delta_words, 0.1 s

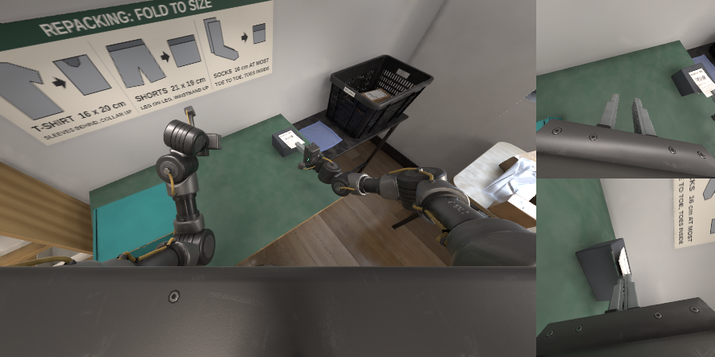R 140 622 584, -49 16 85, -8 -99 14, 0. L -205 481 458, 1 77 64, 100 1 -2, 24. Base. Head 0 57. Camera 711, 0 84 54, 100 0 0

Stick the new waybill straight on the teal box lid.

R up 6 tipnear 3 tipright 1 open 2 L right 0 B500500500
